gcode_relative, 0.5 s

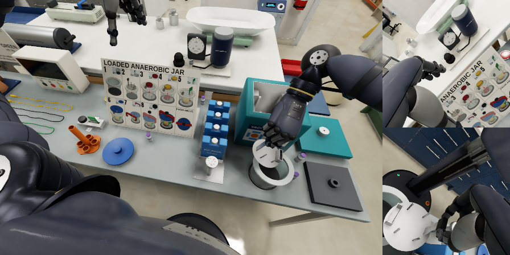R 435 -78 239, -2 21 -98, -100 -8 0, 7, tips 14 32 124, 15 62 125, 6 45 63, -10 43 56, -22 42 51. L 447 357 455, 0 0 -100, -100 0 0, 96, tips 15 12 123, 21 -106 124, 4 -106 125, -13 -107 122, -28 -104 102. Base. Camera 116 31 652, 52 24 -82, 42 -91 0

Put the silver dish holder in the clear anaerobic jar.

T1 G91 G1 X-1.6 Y-39.8 Z-14.8 A-0.7 B0.1 C7.6 S0.0
